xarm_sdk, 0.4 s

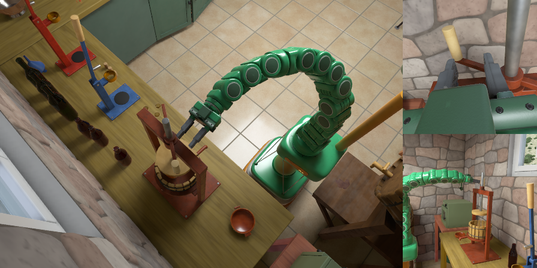R 656 -314 1491, 99 5 -15, 5 -100 0, 41. Camera 865 -58 2294, -29 -27 -92, -67 74 0
arm.set_servo_cartesian([656.2, -314.4, 1491.4, -179.6, -81.4, 2.3])
arm.set_gripper_position(368)

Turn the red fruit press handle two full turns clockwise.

arm.set_servo_cartesian([621.8, -407.8, 1485.8, -180.5, -80.0, 4.8])
arm.set_gripper_position(87)
